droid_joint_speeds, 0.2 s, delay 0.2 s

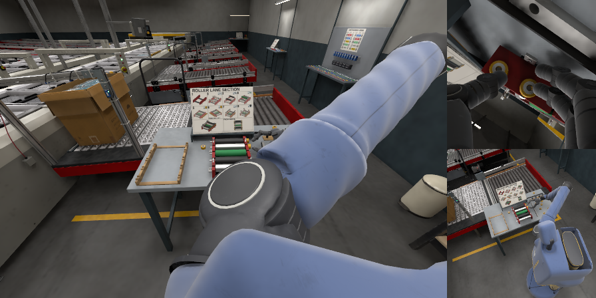R joints 61 134 -126 95 29 41 -42, 115 -958 57, 85 3 -53, -33 81 -48, 38, tips 0 -32 177, 15 29 178, -15 29 178. Torso joints 673. Base. Head -74 37. Camera 72 -94 653, 22 -77 -60, -96 -28 0

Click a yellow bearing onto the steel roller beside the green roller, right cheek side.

[0.00, -0.01, 0.04, 0.11, -0.03, -0.18, 0.05, 0.75, 0.000, 0.000, 0.000, 0.000, 0.000, 0.000, 0.000, 0.000, 0.000, 0.000, -0.001, 0.000, -0.01, 0.00, 0.00]
